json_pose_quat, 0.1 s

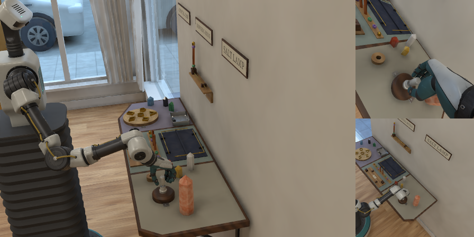R 520 -415 84, 0 -1 -100, 90 44 0, 31, tips 15 24 124, 21 70 125, 4 70 125, -13 70 122, -28 72 109. Base. Camera 330 -1784 1049, 17 88 -44, 98 -21 -4
{"arm": {"position": [0.520, -0.415, 0.084], "rotation": [0.003, 0.529, 0.849, -0.005], "gripper": 0.031, "thumb": [0.015, 0.024, 0.124], "index": [0.021, 0.070, 0.125], "middle": [0.004, 0.070, 0.125], "ring": [-0.013, 0.070, 0.122], "little": [-0.028, 0.072, 0.109]}, "base": [0.000, 0.000, 0.000]}

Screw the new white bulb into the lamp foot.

{"arm": {"position": [0.520, -0.417, 0.085], "rotation": [-0.001, 0.345, 0.939, -0.001], "gripper": 0.027, "thumb": [0.015, 0.027, 0.124], "index": [0.021, 0.066, 0.125], "middle": [0.004, 0.066, 0.125], "ring": [-0.013, 0.066, 0.122], "little": [-0.028, 0.068, 0.109]}}
